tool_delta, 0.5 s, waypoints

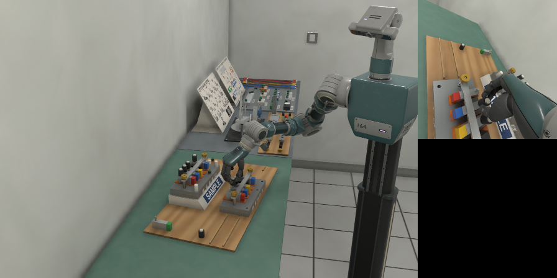R 91 848 1634, -4 100 0, -91 -3 -41, 15, tips 15 31 125, 24 60 125, 6 62 125, -10 41 61, -21 40 56. Base. Camera 959, 0 38 93, 100 1 0

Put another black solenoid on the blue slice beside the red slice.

R500499513500500500485t500506499i499497500m500497500r500500500l500500499 B500500500
